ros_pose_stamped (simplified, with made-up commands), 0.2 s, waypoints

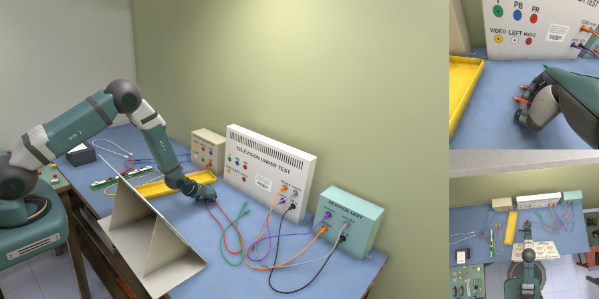R 668 -30 -2, 31 38 -87, 78 -63 0, 0, tips 17 35 106, 19 56 108, 7 43 70. Base. Camera 13 -795 720, 63 64 -43, 73 -68 5
pose: {position: {x: 0.6682, y: -0.0303, z: -0.0017}, orientation: {x: -0.873, y: -0.418, z: -0.227, w: 0.107}}
gripper: {position: 0.0000}
thumb: {thumb_x: 0.0171, thumb_y: 0.0345, thumb_z: 0.1059}
index: {index_x: 0.0186, index_y: 0.0558, index_z: 0.1079}
middle: {middle_x: 0.0067, middle_y: 0.0433, middle_z: 0.0704}
base: {forward: 0.0000, left: 0.0000, turn_left: 0.000}

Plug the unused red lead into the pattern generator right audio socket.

pose: {position: {x: 0.6706, y: -0.0317, z: -0.0019}, orientation: {x: -0.877, y: -0.374, z: -0.278, w: 0.119}}
gripper: {position: 0.0004}
thumb: {thumb_x: 0.0173, thumb_y: 0.0352, thumb_z: 0.1055}
index: {index_x: 0.0186, index_y: 0.0542, index_z: 0.1072}
middle: {middle_x: 0.0066, middle_y: 0.0432, middle_z: 0.0709}
